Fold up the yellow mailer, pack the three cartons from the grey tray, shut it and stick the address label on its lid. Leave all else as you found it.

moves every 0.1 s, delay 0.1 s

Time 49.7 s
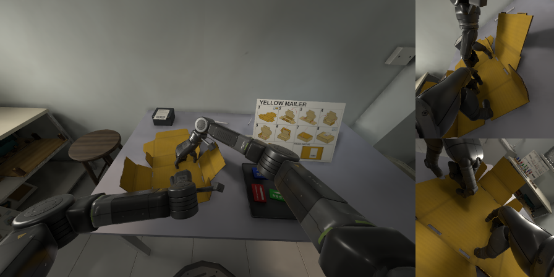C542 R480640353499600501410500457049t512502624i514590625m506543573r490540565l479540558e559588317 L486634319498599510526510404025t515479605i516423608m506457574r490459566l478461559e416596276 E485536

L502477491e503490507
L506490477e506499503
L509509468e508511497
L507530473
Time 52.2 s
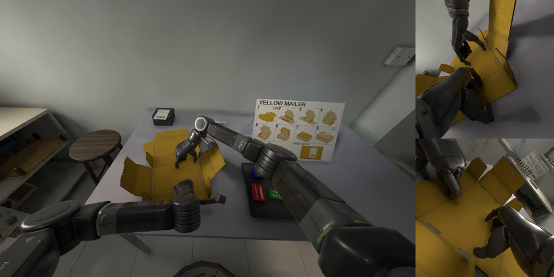C542 R480640355499600500410500456049t514502624i515590625m506543573r490540565l479540558e557587318 L488644315498600510526510404032t515487608i516423608m506457574r490459566l478461559e417600275 E485536

L497497509t501495499
L497494508t501494498
L498490508
L497486509t500492497
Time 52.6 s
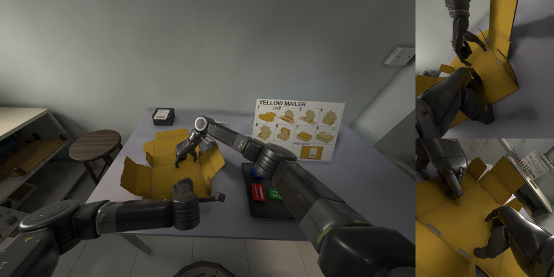C542 R480640355499600500410499457049t513502624i515590625m506543573r490540565l479540558e556587318 L488643315498600509526510404033t516488609i516423608m506457574r490459566l478461559e417600275 E485536

L497483511t500492496
L496481514t499491495
L495481517
L494482520t498491495e498486507
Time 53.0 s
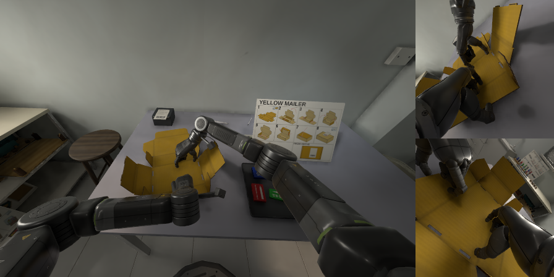C542 R480640355499600501410500457049t511502624i513590625m506543573r490540565l479540558e557587318 L487638317498600509526510404032t518487609i516423608m506457574r490459566l478461559e417598276 E485536

L493483519t498492495
L495481511t498492495
L498481499
L505492480t499501500
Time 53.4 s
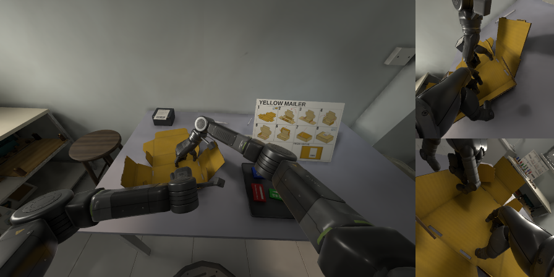C542 R480640355499600501410499457049t510502623i513590625m506543573r490540565l479540558e557587318 L486631321498599510527510404024t516479605i516423608m506457574r490459566l478461559e416593278 E485536

L509509468t500506503
L508529472t500507503e506517493
L504538484e503516491
L501529495
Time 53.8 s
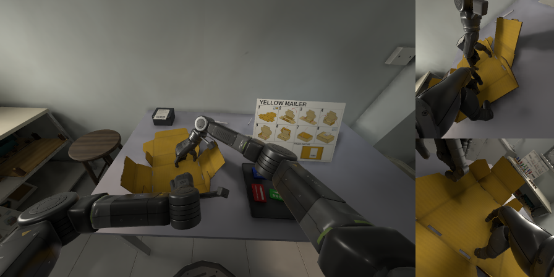C542 R480640355499600501410499457049t511502624i514590625m506543573r490540565l479540558e557587317 L489632312498599510527511404027t515482606i516423608m506457574r490459566l478461559e418597277 E485536

L500515499
hold
L499500501
hold
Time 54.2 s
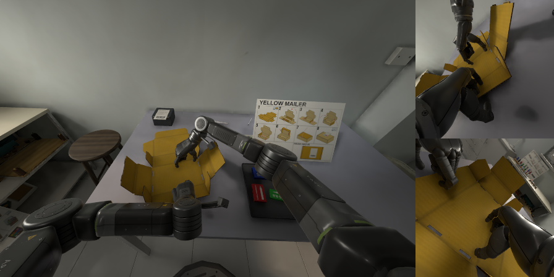C542 R480640355499600501410499457049t511502624i513590625m506543573r490540565l479540558e557587317 L489640310498599510527511404029t515484607i516423608m506457574r490459566l478461559e418599275 E485536

L501501510
L505505525500499500500
L506504532
L503496527
